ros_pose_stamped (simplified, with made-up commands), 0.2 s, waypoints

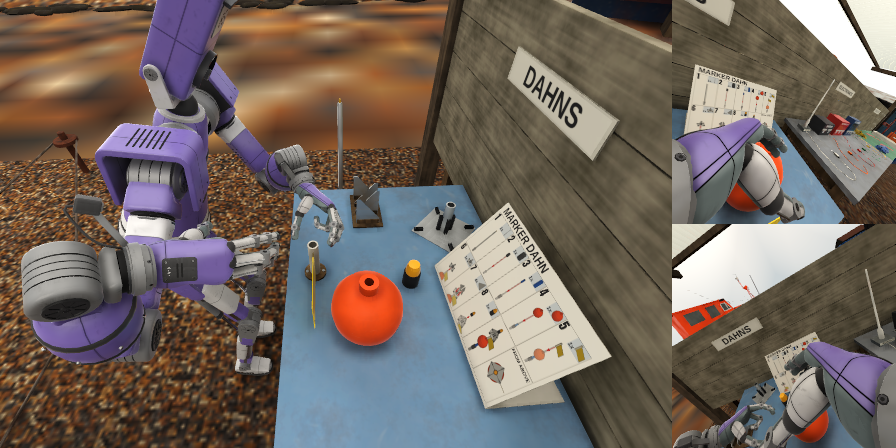R 262 -402 1281, 27 84 -47, 95 -31 0, 96, tips 15 -12 123, 21 106 124, 4 106 125, -13 107 122. L 365 -237 1088, -23 -84 -50, -96 26 0, 71, tips 15 -4 124, 23 -90 126, 7 -91 125, -10 -40 66. Base. Camera 408 -766 1658, 2 71 -71, 100 -4 -2
right_pose: {position: {x: 0.2620, y: -0.4025, z: 1.2807}, orientation: {x: -0.693, y: -0.505, z: -0.415, w: 0.304}}
right_gripper: {position: 0.0960}
right_thumb: {thumb_x: 0.0150, thumb_y: -0.0121, thumb_z: 0.1230}
right_index: {index_x: 0.0211, index_y: 0.1057, index_z: 0.1242}
right_middle: {middle_x: 0.0040, middle_y: 0.1064, middle_z: 0.1253}
right_ring: {ring_x: -0.0125, ring_y: 0.1067, ring_z: 0.1216}
left_pose: {position: {x: 0.3652, y: -0.2373, z: 1.0877}, orientation: {x: 0.525, y: -0.689, z: 0.304, w: 0.396}}
left_gripper: {position: 0.0714}
left_thumb: {thumb_x: 0.0147, thumb_y: -0.0039, thumb_z: 0.1244}
left_index: {index_x: 0.0235, index_y: -0.0900, index_z: 0.1256}
left_middle: {middle_x: 0.0066, middle_y: -0.0906, middle_z: 0.1253}
left_ring: {ring_x: -0.0100, ring_y: -0.0402, ring_z: 0.0657}
base: {forward: 0.0000, left: 0.0000, turn_left: 0.000}

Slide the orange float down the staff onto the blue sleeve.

right_pose: {position: {x: 0.2616, y: -0.4023, z: 1.2806}, orientation: {x: -0.693, y: -0.505, z: -0.416, w: 0.302}}
right_thumb: {thumb_x: 0.0149, thumb_y: -0.0120, thumb_z: 0.1231}
right_index: {index_x: 0.0211, index_y: 0.1056, index_z: 0.1243}
right_ring: {ring_x: -0.0126, ring_y: 0.1067, ring_z: 0.1216}
left_pose: {position: {x: 0.4350, y: -0.2373, z: 1.0608}, orientation: {x: 0.523, y: -0.689, z: 0.303, w: 0.400}}
left_gripper: {position: 0.0717}
left_thumb: {thumb_x: 0.0148, thumb_y: -0.0037, thumb_z: 0.1244}
left_index: {index_x: 0.0234, index_y: -0.0901, index_z: 0.1256}
left_middle: {middle_x: 0.0066, middle_y: -0.0908, middle_z: 0.1254}
left_ring: {ring_x: -0.0100, ring_y: -0.0406, ring_z: 0.0650}
base: {forward: -0.0004, left: 0.0002, turn_left: 0.000}
